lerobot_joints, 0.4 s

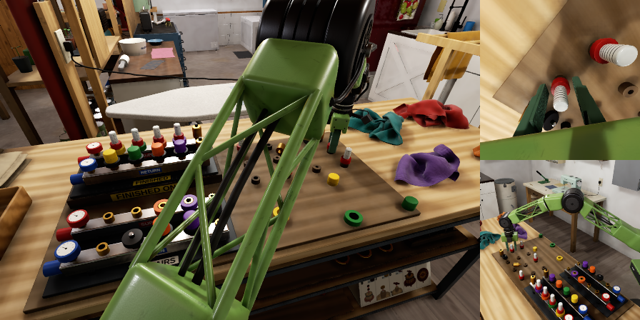R joints 11 55 62 0 64 -105, 1063 -189 891, -1 0 -100, -100 -8 1, 44. Torso joints 552. Base. Camera 272 -137 1367, 76 27 -59, 33 -94 0
{"j1.pos": 10.6, "j2.pos": 54.5, "j3.pos": 61.8, "j4.pos": -0.2, "j5.pos": 63.9, "j6.pos": -105.1, "grip.pos": 42, "t1.pos": 552.1, "forward.pos": 0.0, "left.pos": 0.0, "turn_left.pos": 0.0}

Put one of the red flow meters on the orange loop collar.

{"j1.pos": 10.6, "j2.pos": 54.5, "j3.pos": 61.8, "j4.pos": -0.2, "j5.pos": 63.9, "j6.pos": -105.1, "grip.pos": 18, "t1.pos": 552.1, "forward.pos": 0.0, "left.pos": 0.0, "turn_left.pos": 0.0}
